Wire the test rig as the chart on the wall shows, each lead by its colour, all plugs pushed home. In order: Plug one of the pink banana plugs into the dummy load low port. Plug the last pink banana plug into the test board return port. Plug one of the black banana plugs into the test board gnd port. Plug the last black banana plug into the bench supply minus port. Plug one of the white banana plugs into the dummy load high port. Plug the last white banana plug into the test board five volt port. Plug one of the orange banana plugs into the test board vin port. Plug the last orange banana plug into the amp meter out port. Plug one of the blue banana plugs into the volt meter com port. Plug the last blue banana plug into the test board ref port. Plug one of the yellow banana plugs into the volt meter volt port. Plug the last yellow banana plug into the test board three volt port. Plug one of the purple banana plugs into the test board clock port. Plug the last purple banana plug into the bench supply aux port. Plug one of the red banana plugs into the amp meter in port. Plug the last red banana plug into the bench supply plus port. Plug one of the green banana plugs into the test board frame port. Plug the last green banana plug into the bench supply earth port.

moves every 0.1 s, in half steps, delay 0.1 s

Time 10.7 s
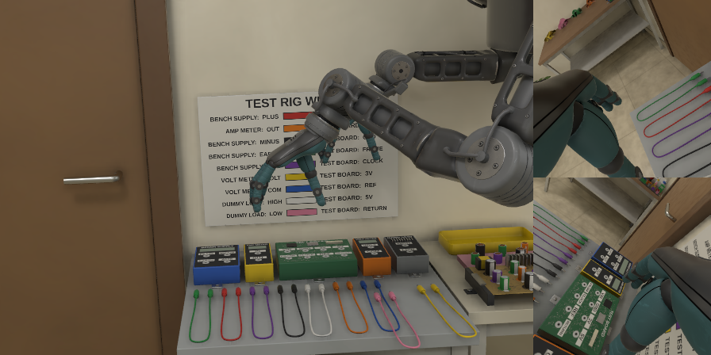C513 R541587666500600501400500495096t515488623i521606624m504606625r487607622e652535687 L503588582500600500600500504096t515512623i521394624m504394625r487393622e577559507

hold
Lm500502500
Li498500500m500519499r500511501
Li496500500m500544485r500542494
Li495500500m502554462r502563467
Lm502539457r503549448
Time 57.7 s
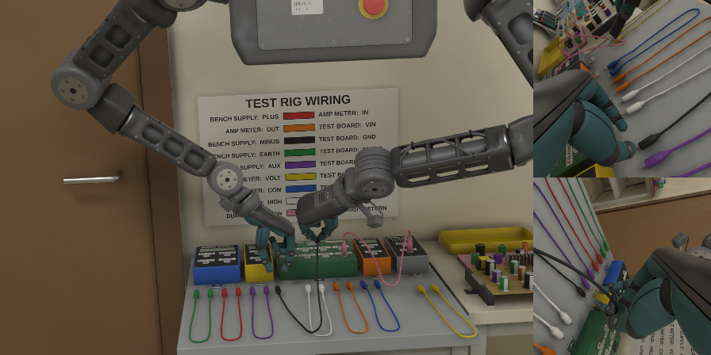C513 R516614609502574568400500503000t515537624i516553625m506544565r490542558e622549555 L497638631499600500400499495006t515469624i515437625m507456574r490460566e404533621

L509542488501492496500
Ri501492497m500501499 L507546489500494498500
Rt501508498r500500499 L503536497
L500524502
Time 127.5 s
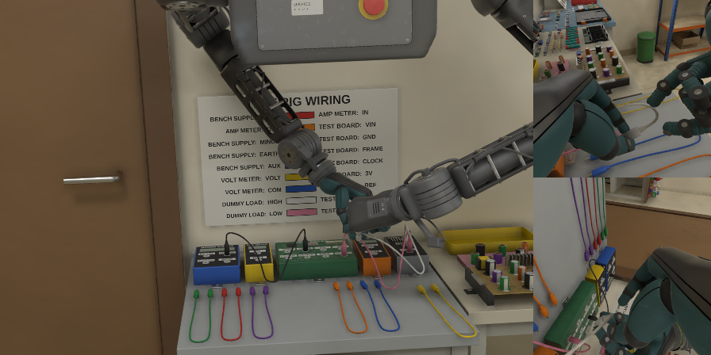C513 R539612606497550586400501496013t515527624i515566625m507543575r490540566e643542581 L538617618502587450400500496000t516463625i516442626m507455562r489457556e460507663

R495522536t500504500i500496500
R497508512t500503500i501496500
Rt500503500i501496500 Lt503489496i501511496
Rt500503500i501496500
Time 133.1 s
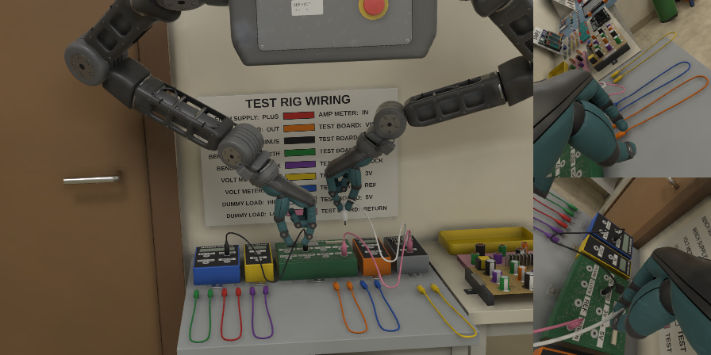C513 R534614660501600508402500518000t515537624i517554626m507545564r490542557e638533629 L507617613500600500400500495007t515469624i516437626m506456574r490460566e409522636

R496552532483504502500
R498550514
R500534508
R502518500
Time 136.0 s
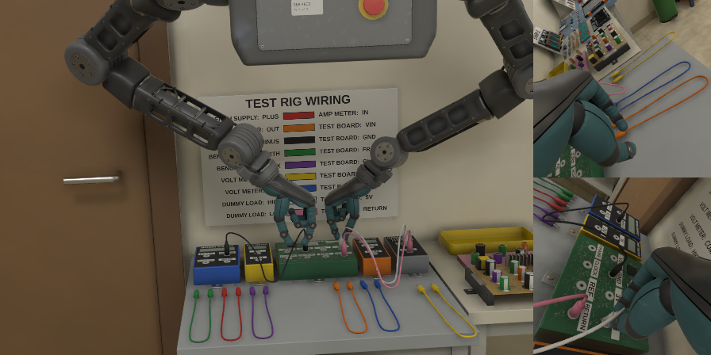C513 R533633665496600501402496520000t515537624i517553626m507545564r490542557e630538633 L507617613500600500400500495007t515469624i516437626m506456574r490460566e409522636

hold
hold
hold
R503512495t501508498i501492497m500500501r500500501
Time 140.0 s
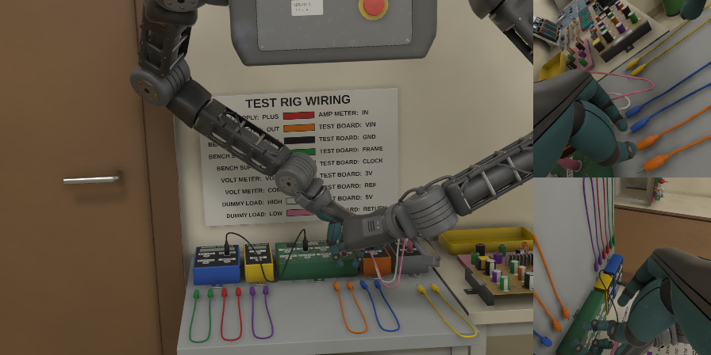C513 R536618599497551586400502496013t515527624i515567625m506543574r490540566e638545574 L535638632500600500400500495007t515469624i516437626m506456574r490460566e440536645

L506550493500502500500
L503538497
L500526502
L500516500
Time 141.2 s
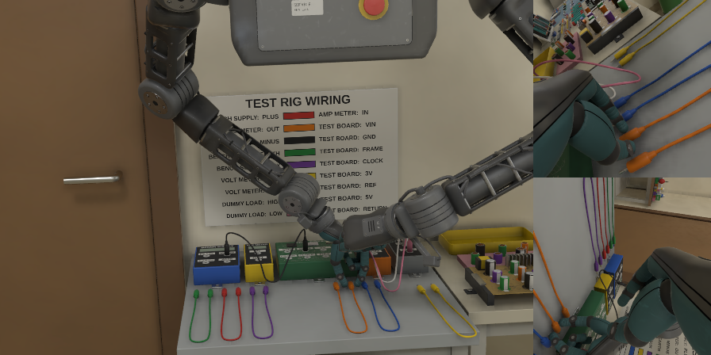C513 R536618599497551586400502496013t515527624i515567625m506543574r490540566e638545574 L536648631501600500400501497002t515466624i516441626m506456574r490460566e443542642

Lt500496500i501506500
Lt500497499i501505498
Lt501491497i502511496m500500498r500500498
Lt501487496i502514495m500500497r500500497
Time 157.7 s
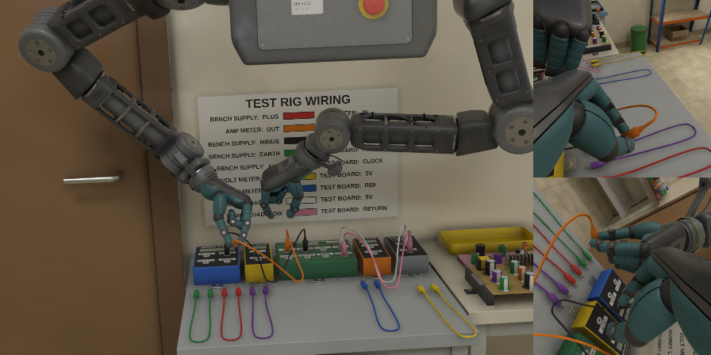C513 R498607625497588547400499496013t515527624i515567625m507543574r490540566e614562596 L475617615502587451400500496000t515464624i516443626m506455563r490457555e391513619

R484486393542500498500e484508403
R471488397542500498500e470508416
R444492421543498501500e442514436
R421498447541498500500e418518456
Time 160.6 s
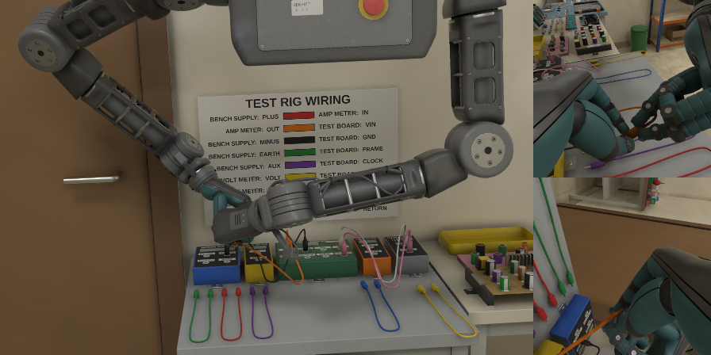C513 R475615607496550586400501495000t515537625i516554626m507543569r490540561e588567580 L475617615502587451400500496000t515464624i516442626m506455563r490457555e391513619

Lt500501500i500499500
Lt500503500i499497500
Lt500504500i499496500
Li500497500
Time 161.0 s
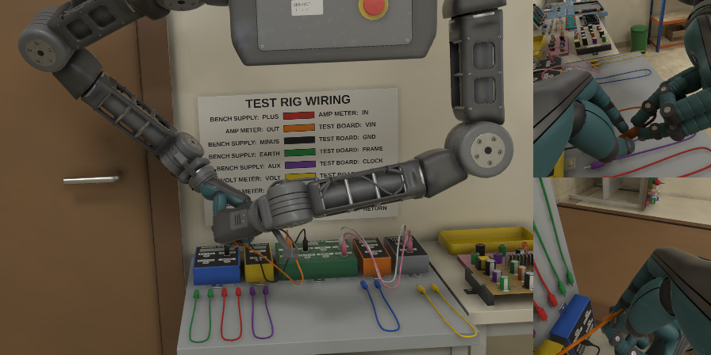C513 R475615607496550586400501495000t515537625i516554626m507544567r490541560e588567580 L475617615502587451400500496003t515466624i515439626m506455563r490457555e391513619

hold
R500500500 Lm500501503r500501503
Lr500501505
L500498502i500501499m500501507r500501506
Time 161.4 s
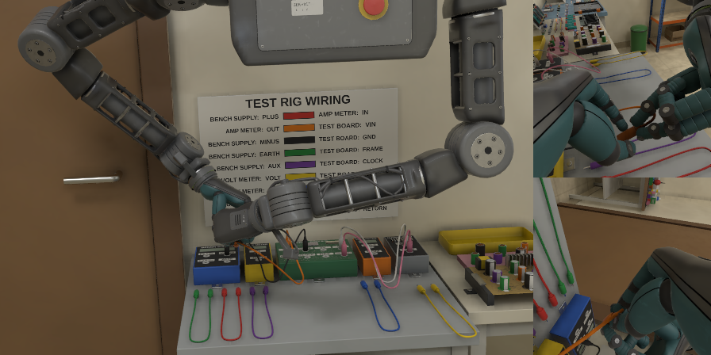C513 R475615607496550586400501495000t515537625i516554626m507544567r490541560e588567580 L475617615502587451400500496007t515468624i516437626m506456565r490458557e391513619

L499496504m500500505r500501506
L499482510m500500503r500501505
L496468517m500500502r500501504
L473470516m500500502
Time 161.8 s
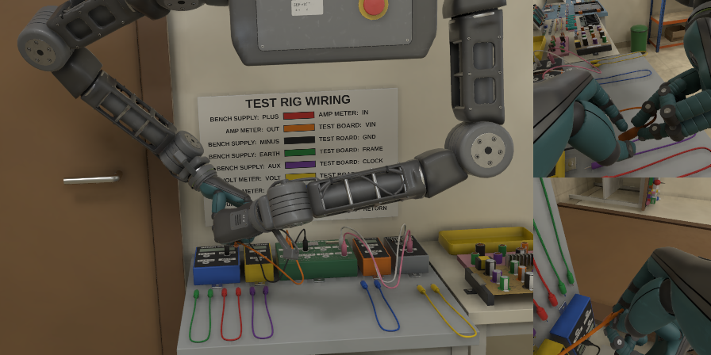C513 R475615607496550586400501495000t515537625i516554626m507544567r490541560e588567580 L475613617502587451400500496006t515468624i516438625m507456570r490459565e390511618

R500500502498500500500 L449482505m500500502
R503498511492500500500 L431500488504500501500m500500502
R506496526482500499500 L423514478508500500500m500500502
R511492544473500499500 L426520475510500501500e478476451
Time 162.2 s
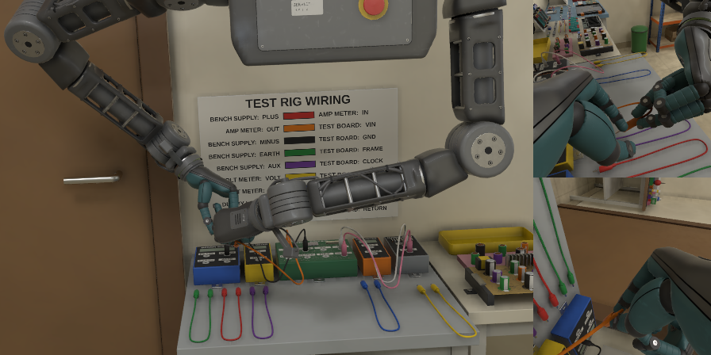C513 R476615609496554584400501495000t515537625i516554626m507544567r490541560e590567581 L464612616502588453400500496006t515468624i516438625m507456573r490459566e385506608

R513490553467502500500 L432518476508500500500m500500501
R513490553467502500500 L443516481508500500500
R510490548469500498500 L449516481506500500500
R509492544471500499500 L464510487504500501500
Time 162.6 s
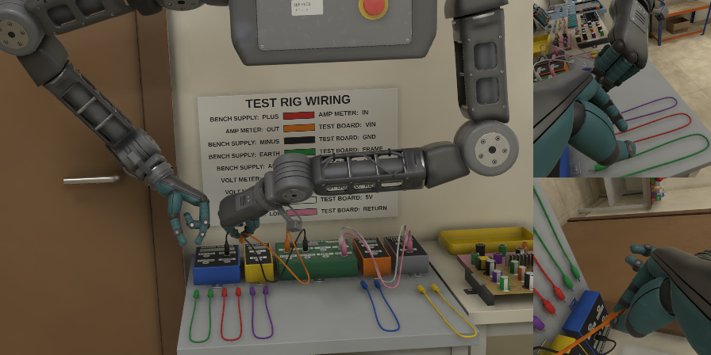C513 R478614619497571570400500496000t515537625i516554626m507544567r490541560e593567587 L451616612502591458400500495006t515468624i516438625m507456574r490459566e382502600

R509494544471500499500 L481506495
R512494549468500498500 L494502500502500500500
R514492557463500499500
R514490559461502498500
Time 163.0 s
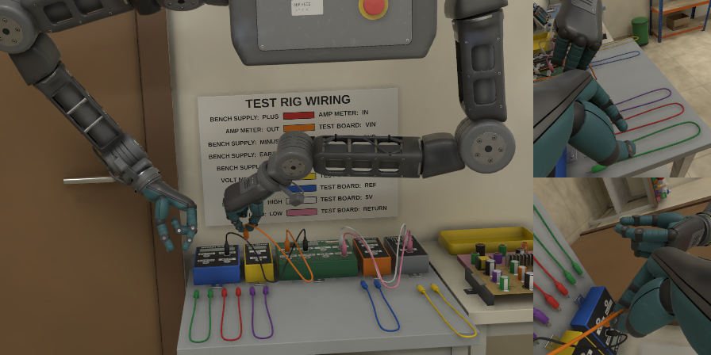C513 R480613628498585553400501495000t515537625i516554626m507544567r490541560e595567598 L447617611502592460400500495006t515468624i516438625m507456574r490459566e381502599

R514492559461502498500
R514496559461500500500e503482575
R515500562461500500500
R514510559461500498500
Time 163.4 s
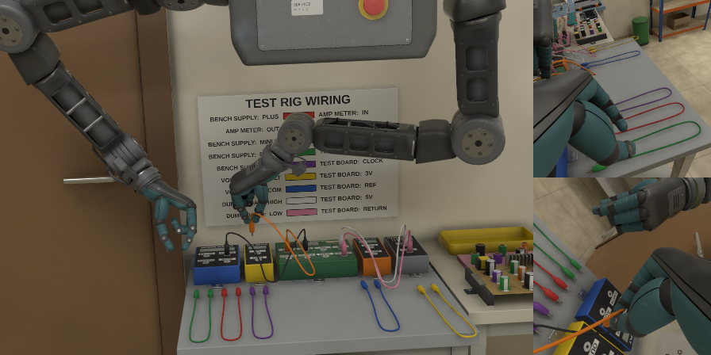C513 R484612642499597524400500496000t515537625i516554626m507544567r490541560e596563613 L447617611502592460400500495006t515468624i516438625m507456574r490459566e381502599

R510520550463500499500
R506536541469500500500
R504548532477502500500
R502548517488502499500
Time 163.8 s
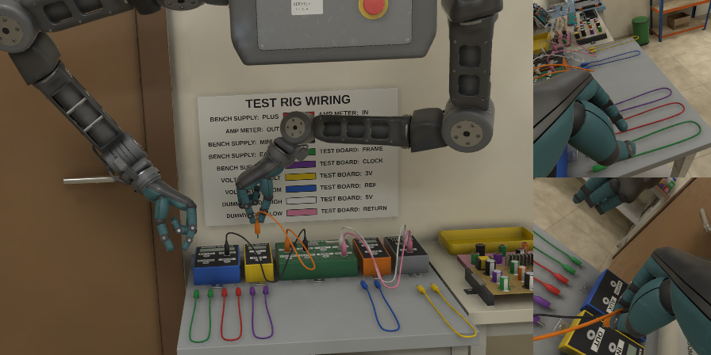C513 R486618649500600504400500496000t515537625i516554626m507544567r490541560e593561621 L447617611502592460400500495006t515468624i516438625m507456574r490459566e381502599

R500536508496500501500
R501522502
R502508500500500500500
hold
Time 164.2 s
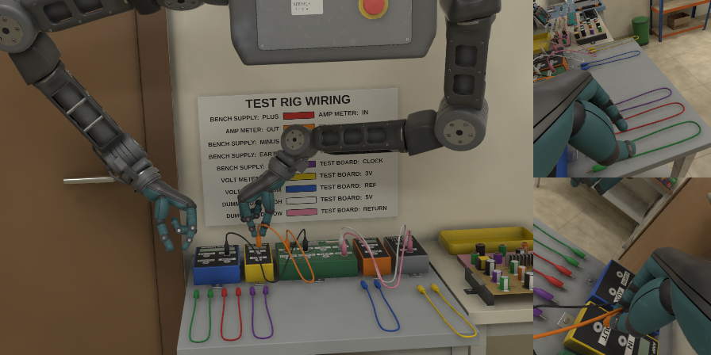C513 R486625651500600500400500496000t515537625i516554626m507544567r490541560e591561621 L447617611502592460400500495006t515468624i516438625m507456574r490459566e381502599

hold
hold
hold
hold
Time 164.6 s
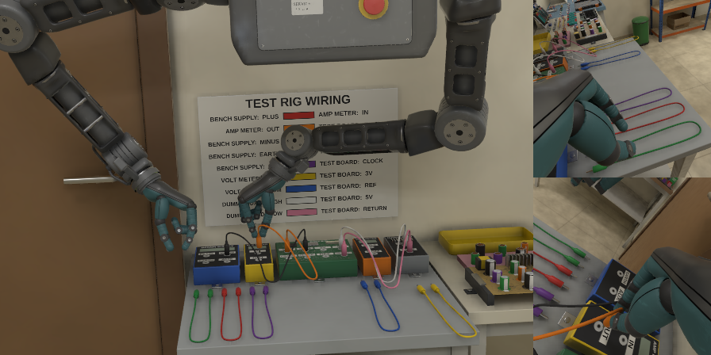C513 R486625651500600500400500496000t515537625i516554626m507544567r490541560e591561621 L447617611502592460400500495006t515468624i516438625m507456574r490459566e381502599

hold
hold
hold
R499508498
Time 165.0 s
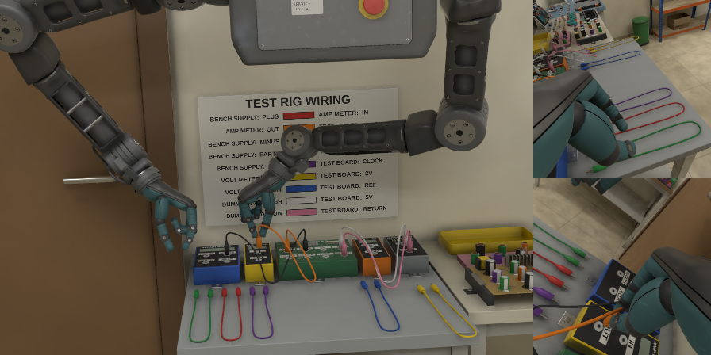C513 R486625651500600500400500496000t515537625i516554626m507544567r490541560e591561621 L447617611502592460400500495006t515468624i516438625m507456574r490459566e381502599

R497514495
R495518495
R494516500
R495514503
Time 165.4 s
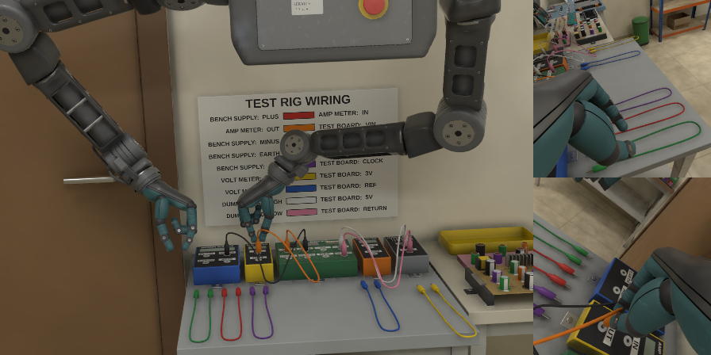C513 R485628650500600500400500496000t515537625i516554626m507544567r490541560e590561621 L447617611502592460400500495006t515468624i516438625m507456574r490459566e381502599

R495510503
R498508501
hold
hold
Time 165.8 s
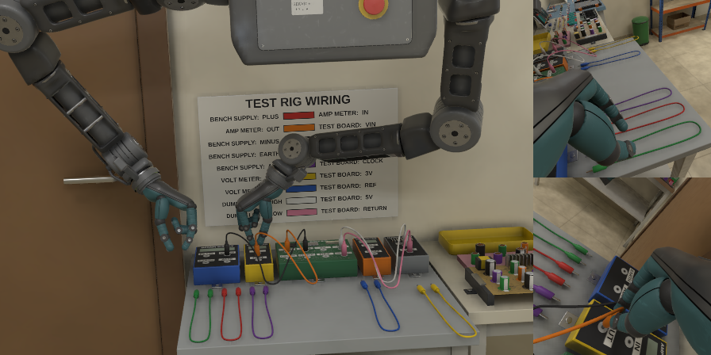C513 R484629651500600500400500496000t515537625i516554626m507544567r490541560e589561621 L447617611502592460400500495006t515468624i516438625m507456574r490459566e381502599

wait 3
Rt501507498i501493498m500500501
R502506500i502492498
R506516500t501508498i502491497m500500499r500501499
R511524499t501509497i502490496m500500498
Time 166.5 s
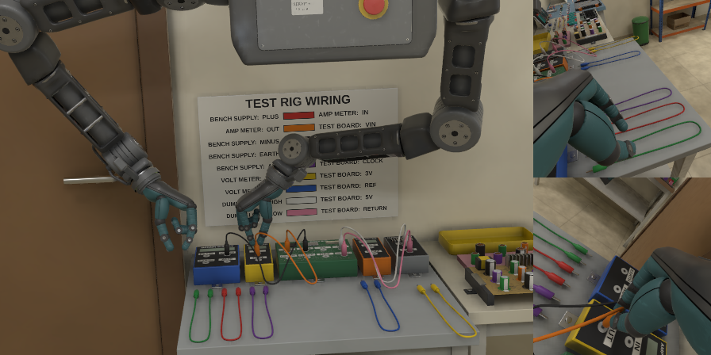C513 R484630651500600500400500496000t515537625i517553626m507544568r490541560e589561621 L447617611502592460400500495006t515468624i516438625m507456574r490459566e381502599

R511528497t501510497i501489496m500500497r500501498
R509528496t501509497i501490497
R510532494
R510528494
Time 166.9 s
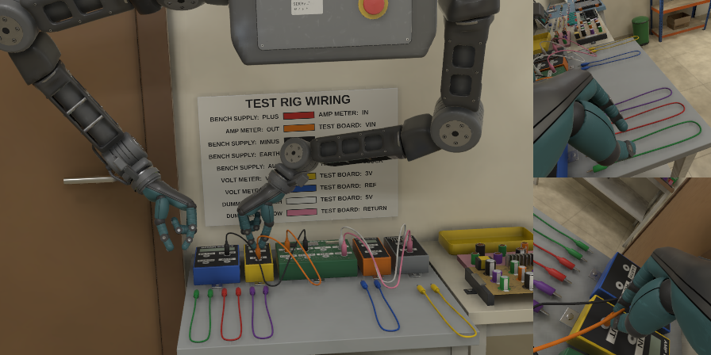C513 R485632651499600500400499496000t514537625i517553626m507544565r490542558e589561620 L447617611502592460400500495006t515468624i516438625m507456574r490459566e381502599

hold
R512528493499500498500
hold
hold
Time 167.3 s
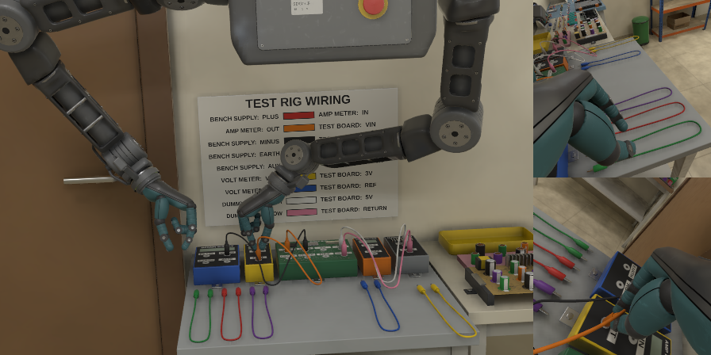C513 R485633651498600500400498496000t514535625i517552626m507544565r490542558e589561620 L447617611502592460400500495006t515468624i516438625m507456574r490459566e381502599

hold
hold
hold
R507514496
R501502496t502507498i500496498m500500502r500499501
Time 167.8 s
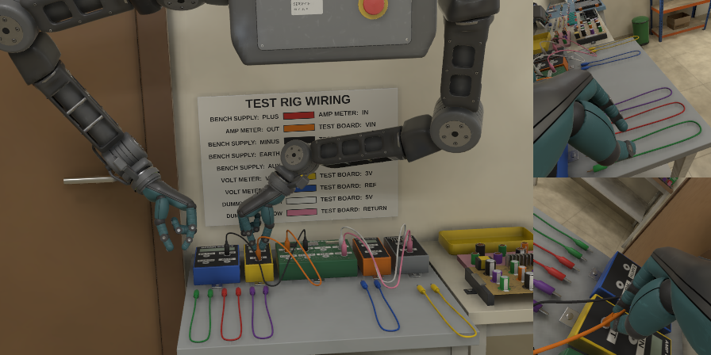C513 R485633651498600500400498496000t514535625i517552626m507544565r490542558e589561620 L447617611502592460400500495006t515468624i516438625m507456574r490459566e381502599

R500500498t502498500i499506500m500499506r500499505
R500496498t501492500i498517501m500499508r500498507
R500472502t501492500i498516500m499500506r500499506
R498442501t500493500i499512498m499500504
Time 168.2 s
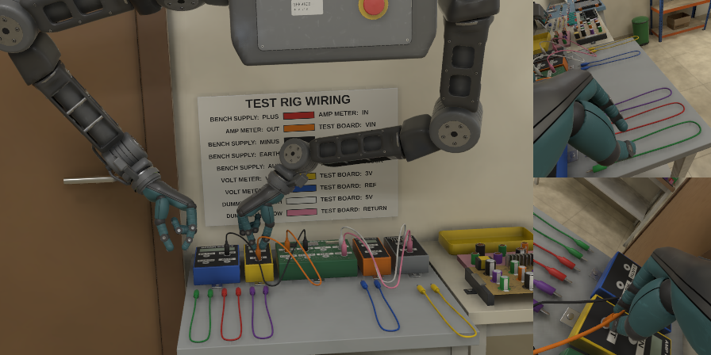C513 R485632651500600500400500496006t515531625i515561627m507543572r490540564e589561621 L447617611502592460400500495006t515468624i516438625m507456574r490459566e381502599

R499418487504500501500t500497500i500504499
R501414463508500500500i500501500
R502438426516500500500i500499500
R503466402525498500500
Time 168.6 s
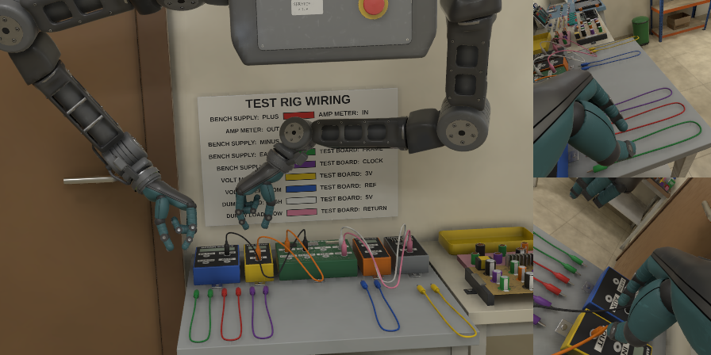C513 R485615646499600504400500496014t515526625i515568626m506543575r490540566e595562618 L447617611502592460400500495006t515468624i516438625m507456574r490459566e381502599

R503484383529498499500
R503490385529500499500 L504500499
R503494400527500501500 L524502504502500500500
R504494412525500500500 L549502509506502501500
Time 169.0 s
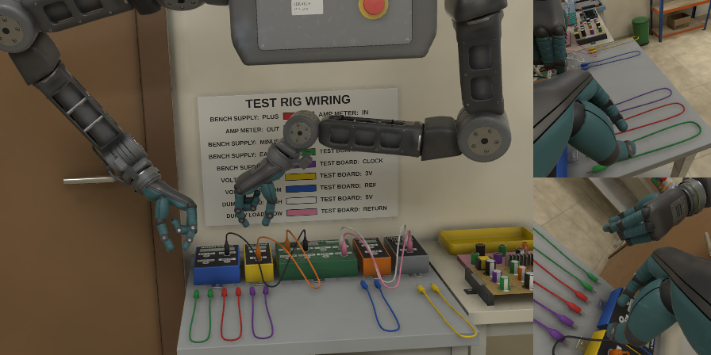C513 R486611624499597524400500496014t515526625i515567625m506543575r490540566e599565602 L447617611502592460400500495006t515468624i516438625m507456574r490459566e381502600

R507494409525500500500 L578502516510502501500
R510494397529500501500 L596502519512500501500
R527494395531498500500 L607504517513500499500
R550494410531498500500 L609502518513500499500
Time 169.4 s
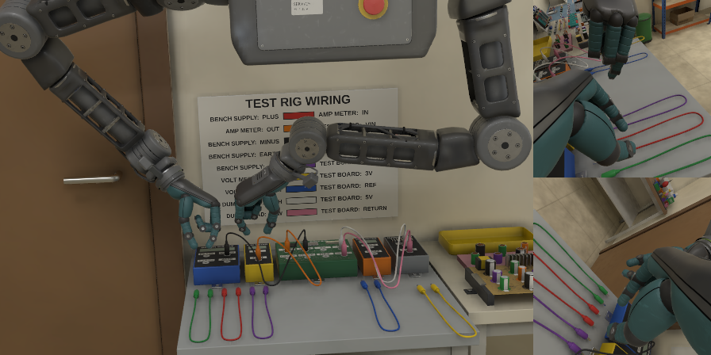C513 R487609604498591542400500496014t515526625i515567625m506543575r490540566e603565585 L464618614501594466400499496006t515468624i516438625m507456574r490459566e385508609

R579498444531500500500 L609502520513500499500
R600500474531500502500e595462475 L609502520514500502500
R611500494532500502500e603454493 L608504522514500502500
R613502502533500500500 L608502522513498499500
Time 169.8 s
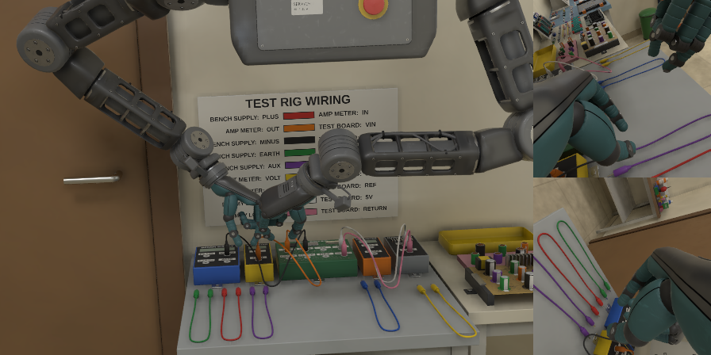C513 R508608595497577563400500496014t515526625i515567625m506543575r490540566e622557578 L490618619500597477400500497006t515468624i516438625m507456574r490459566e395517623

R611502502531500500500 L607504519513498499500
R609502501531500500500 L605504519514500502500
R611504504531500500500 L606504521514500502500
R608510505531500500500e561444518 L604504521512500501500
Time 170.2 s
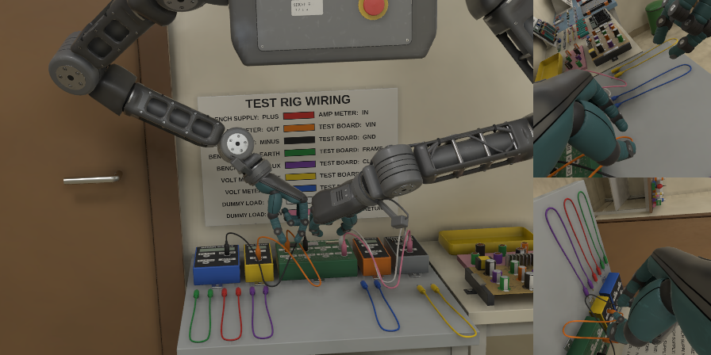C513 R531608596497562578400501496014t515526625i515567625m506543575r490540566e639545578 L512619624500599486400500496006t515468624i516438625m507456574r490459566e408531628

R591522507525500500500 L593510518512500501500
R567534511518500501500 L578518518511500499500
R535538509 L552526513508498500500
R513532507 L532534510508500500500
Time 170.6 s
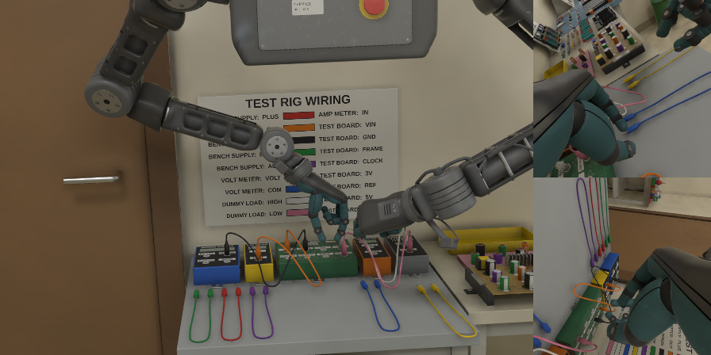C513 R546614597497551586400501495014t515526625i515567625m506543575r490540566e645539581 L529622628500600492400500496006t515468624i516438625m507456574r490459566e421541631

R501518504 L520554509508500500500
L514572510508500500500
L508564508508500500500
L503544505506500500500
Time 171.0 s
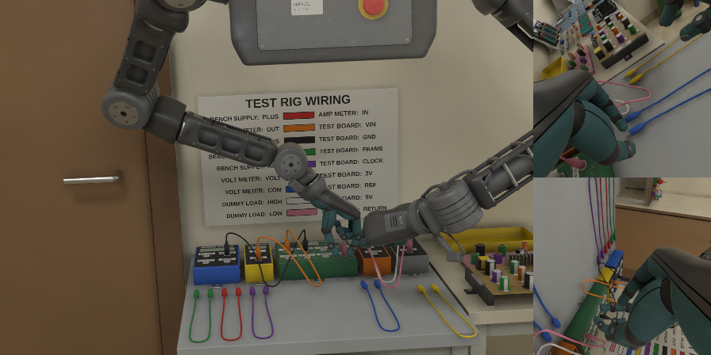C513 R546616598497551586400501496014t515526625i515567625m506543575r490540566e645540581 L533634629500600497400500496006t515468624i516438625m507456574r490459566e428547628

R498500501 L499522504
hold
hold
hold
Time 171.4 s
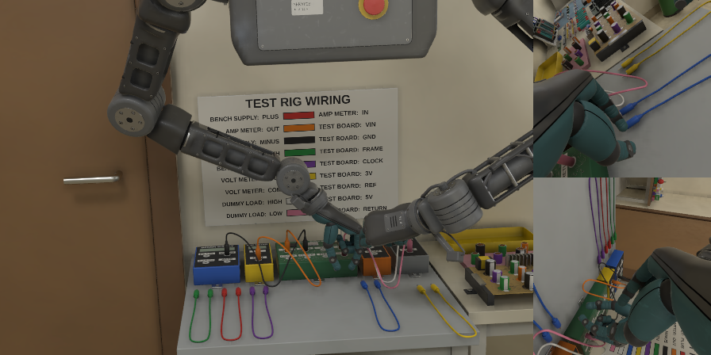C513 R546616598497551586400501496014t515526625i515567625m506543575r490540566e644540581 L533638630500600499400500496006t515468624i516438625m507456574r490459566e428548627

L509516513502502500500
L521532524502504500500
L536532522
L543520509
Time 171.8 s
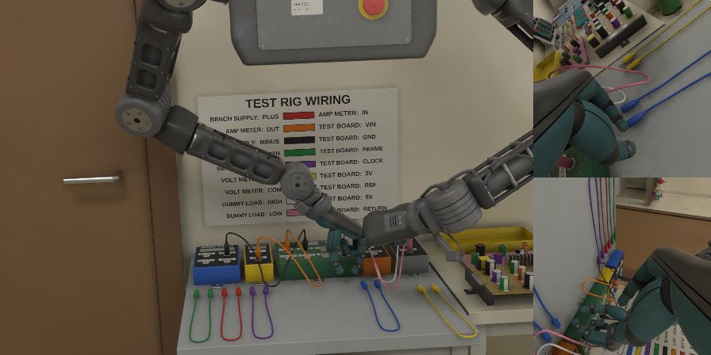C513 R546616598497551586400501496014t515526625i515567625m506543575r490540566e644540581 L537642634500600500400500498006t515468624i516438625m507456574r490459566e435549630

L548510498
L548504500
L549500502
L545500503
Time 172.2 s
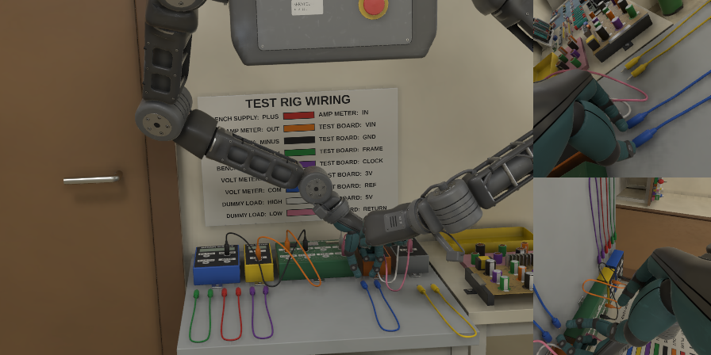C513 R546616598497551586400501496014t515526625i515567625m506543575r490540566e644540581 L547644634500600500400500498006t515468624i516438625m507456574r490459566e444551630

L533500500
L517504498
L504512493
L501518490
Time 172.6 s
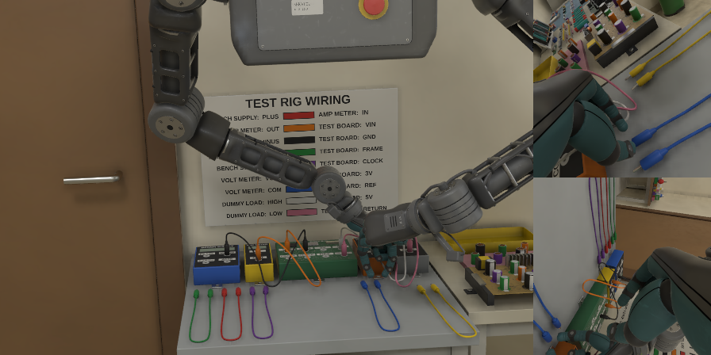C513 R546616598497551586400501496014t515526625i515567625m506543575r490540566e644540581 L551645633500600500400500498006t515468624i516438625m507456574r490459566e448553630

L501518490
L499516496
L499510498
L500504498
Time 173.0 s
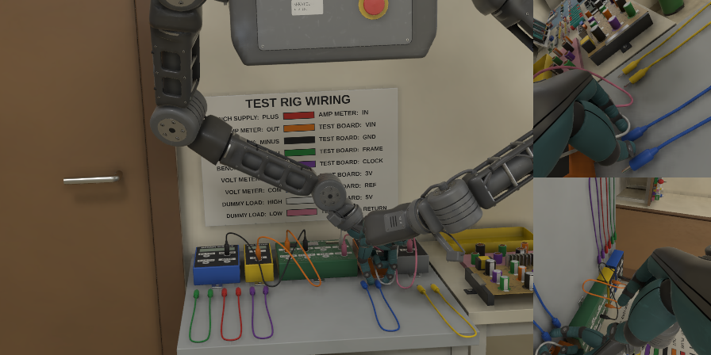C513 R546616598497551586400501496014t515526625i515567625m506543575r490540566e644540581 L551648632500600500400500498006t515468624i516438625m507456574r490459566e449554628

hold
hold
L500490500i499499501
L499480498
L499474496
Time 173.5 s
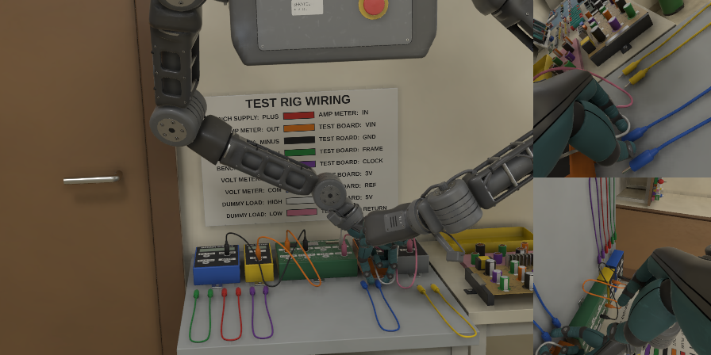C513 R546616598497551586400501496014t515526625i515567625m506543575r490540566e644540581 L551646632500600500400500498007t515468624i515437626m507456574r490459566e448554629

L498476493
L500484484i500501499
L501496473
L501504471
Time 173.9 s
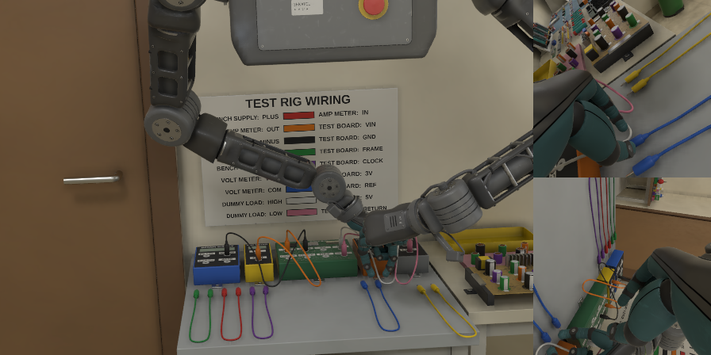C513 R546616598497551586400501496014t515526625i515567625m506543575r490540566e644540581 L551643628500600500400500498006t515468624i515438625m507456574r490459566e446554627

L502510478
L501518488
L499524496
L499520504
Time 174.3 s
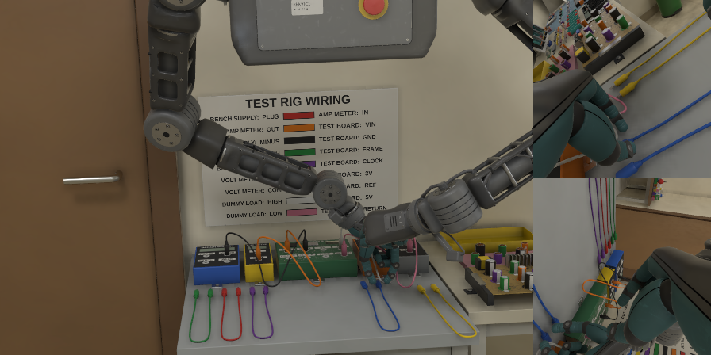C513 R546616598497551586400501496014t515526625i515567625m506543575r490540566e644540581 L551646625500600500400500498006t515468624i515438625m507456574r490459566e447556624

L499512510
L502502517
L500500523
L500500525
